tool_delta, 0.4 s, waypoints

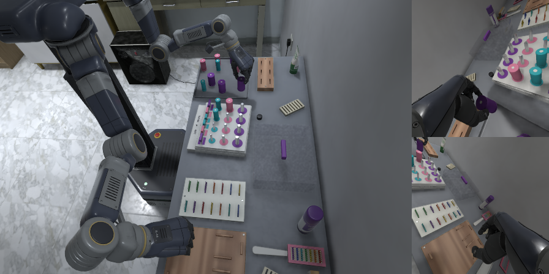R -144 634 139, 0 100 0, 95 0 31, 17, tips 15 24 124, 15 69 126, 6 44 74, -10 40 66, -21 39 60. L 60 769 813, 0 100 0, -70 0 71, 16, tips 15 -24 124, 15 -68 125, 6 -43 67, -10 -40 60, -21 -39 54. Base. Camera 881, -10 82 56, 99 12 0

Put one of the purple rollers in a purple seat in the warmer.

R500500500500500500499t500500500i500500500m500500500r500500500l500500500 L561445462500500501486t501483496i502517495m500500496r500499497l500499498 B500500500
